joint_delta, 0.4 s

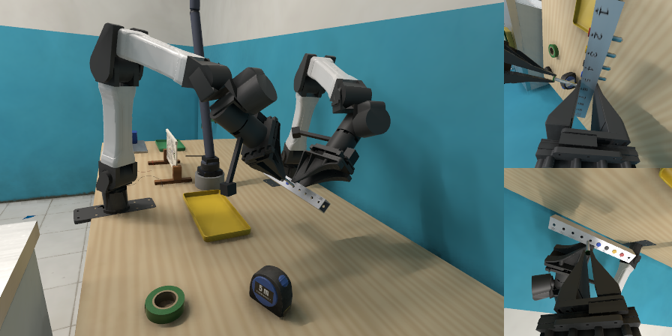R joints 32 6 99 39 48 -77, 382 -4 175, 3 80 -59, -82 -32 -47, 9. L joints 19 13 94 51 53 31, 369 65 147, 8 -66 -75, -4 75 -66, 25. Camera 828 -361 384, -80 51 -33, 51 85 8

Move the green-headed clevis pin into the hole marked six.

R504499507485503507491 L500500500500500500490
